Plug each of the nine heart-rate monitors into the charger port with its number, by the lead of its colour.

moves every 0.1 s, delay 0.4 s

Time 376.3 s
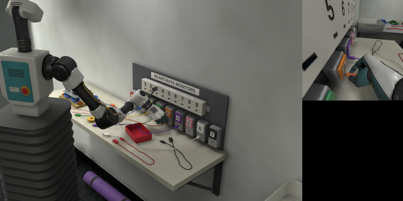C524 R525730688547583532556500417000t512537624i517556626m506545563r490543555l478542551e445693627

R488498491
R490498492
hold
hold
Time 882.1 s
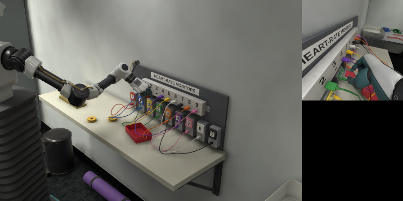C524 R500693703539585536567500426006t516531624i517559626m507545562r490544555l478542551e406670649

R506498507
R503498504
R502497503500501500500
R502498503501503500500
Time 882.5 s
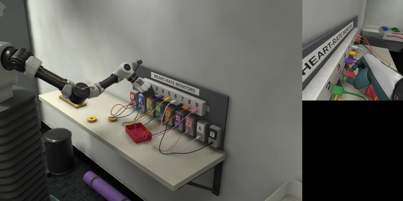C524 R504693706542583536564500423006t516531624i517559626m507545562r490544555l478542551e405672658

R502498503501505501500
R502498504501506501500t503518494i503481493
R501499504501504501500t505521492i504478491
R501499503t506524491i505475489
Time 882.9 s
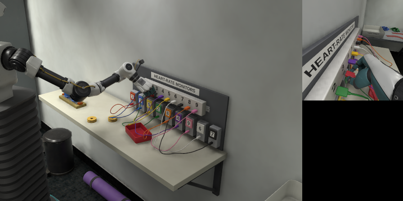C524 R506694708543583535563500422006t516531624i516560626m507545562r490544555l478542551e405671664

Rt507527489i506472487
Rt507529488i506470485
Rt507531487i506468484
hold
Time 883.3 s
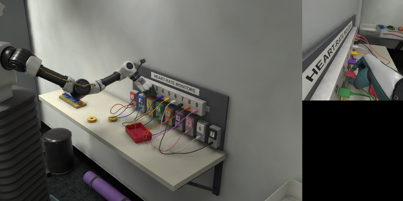C524 R507693709544584533558502419005t514532624i515560626m507545562r490544555l478542551e404670670

R501498503500501500500i506469484
R502497504500502501500
R503497505500502502500
R503499506499502503500t509531486
R503500506499503503500
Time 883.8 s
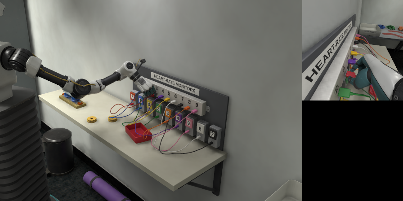C524 R507693709544584533558502419005t514532624i516559626m507545562r490544555l478542551e404670670

R503500506500503503500
R503498506
R502498505500501500500t512530487
hold
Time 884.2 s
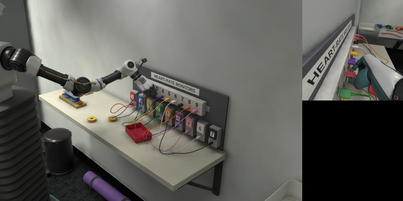C524 R507693709542585532556503417005t512532624i516559626m507545562r490544555l478542551e405668674

hold
hold
R501500503500495499500t513530487i506469485
R500500500499490497500
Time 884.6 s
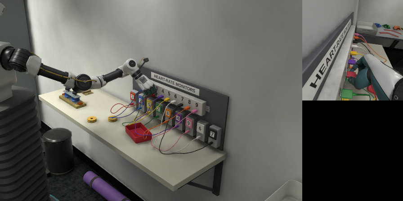C524 R508693710540587530553504415004t511533623i516560626m507545562r490544555l478542551e405665678

R499500499503491491500
R498501500509494486500
R497501500513496484500
R498501500514496483500
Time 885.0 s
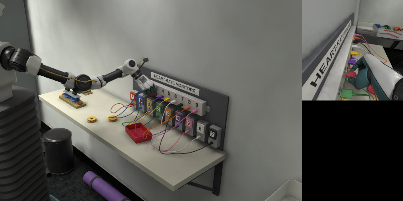C524 R507693709540587530556503417005t512533624i516560626m507545562r490544555l478542551e405666678

R498501500514497483500
R498500501514497483500
R498500501514497483500
R498500501513497484500
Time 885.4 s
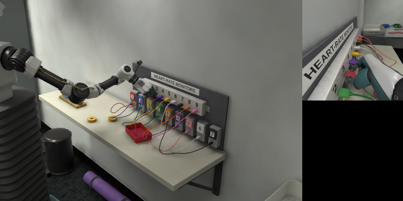C524 R507693709552574543563501422005t515532624i516560626m507545562r490544555l478542551e404673661

R498499502509497489500
hold
hold
R499495503
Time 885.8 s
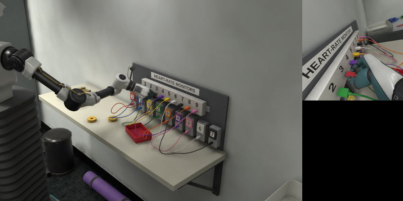C524 R507694709564552556566500425005t516532624i516560626m507545562r490544555l478542551e401676648

hold
R500495504501501499500
R501495505502503500500
R502495507502505500500
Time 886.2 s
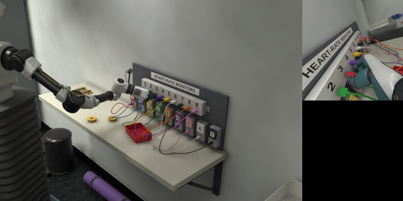C524 R507695709566545559567500426005t516532624i516560626m507545562r490544555l478542551e400677644

R503495508502505500500
R504494509502503500500t504531486i507467483
R504493509502502500500
R504493509
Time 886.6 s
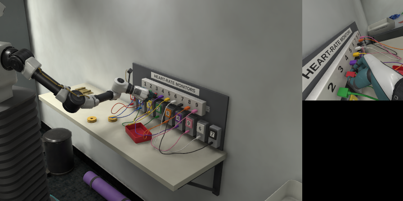C524 R507694709568545558565501424005t515532624i516560626m507545562r490544555l478542551e400678645

R504496509
R504498509501500498500
R504499509
hold
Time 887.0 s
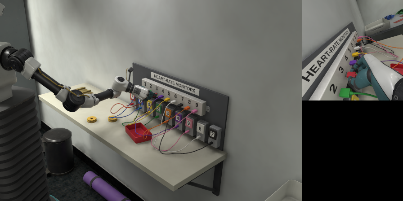C524 R507694709570546555560503420004t512533623i515560626m507545562r490544555l478542551e399679650

R505496508
R505493508501500499500
R504490508
R505492508
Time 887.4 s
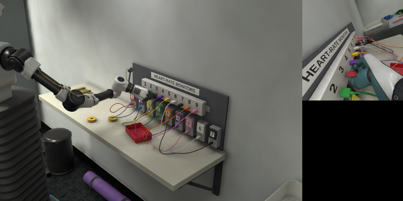C524 R507694709571545554560502420004t512534623i515561626m507545562r490544555l478542551e399679652

R505496508
R505498507
R505500507
hold
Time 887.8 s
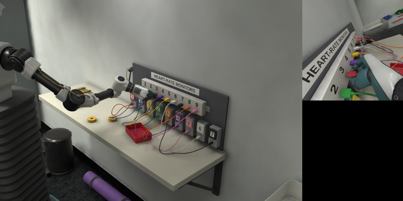C524 R508694710571546554559503419003t510535622i515562626m507545562r490544555l478542551e399679653

R504498508
R504497509
hold
hold
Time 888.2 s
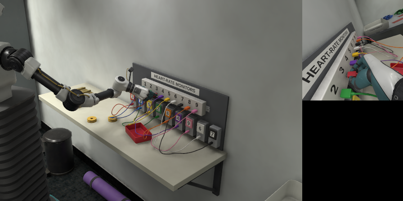C524 R508694710571545554559503419003t510535622i515561626m507545562r490544555l478542551e399679653

R503494509
R502492510
R502494511
R502496511
R502498510
